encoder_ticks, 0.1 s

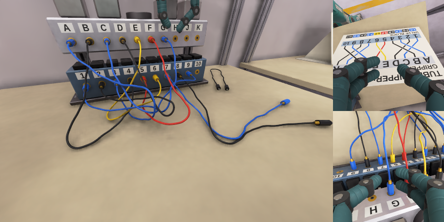R joints 106 62 -87 80 116 -76 -49, 555 -184 204, 6 25 -97, 4 97 25, 21, tips 0 -19 145, 12 19 146, -12 18 147. L joints 88 118 -46 109 122 -115 -83, 264 454 363, -1 1 -100, 30 95 1, 27, tips 0 22 146, 12 -21 147, -12 -21 147. Torso joints 478. Base. Head -20 35. Camera 190 -30 198, 77 -28 -58, -34 -94 0
3258,2749,1056,2957,3367,1183,1492,21,0,-19,145,12,19,146,-12,18,147,3049,3387,1526,3290,3433,735,1099,27,0,22,146,12,-21,147,-12,-21,147,478,0,0,2048,1820,2451

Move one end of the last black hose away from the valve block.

3277,2802,1026,3031,3341,1211,1685,22,0,-21,145,12,19,146,-12,19,147,3048,3385,1525,3290,3432,736,1100,27,0,22,146,12,-21,146,-12,-22,146,478,0,0,2048,1819,2451
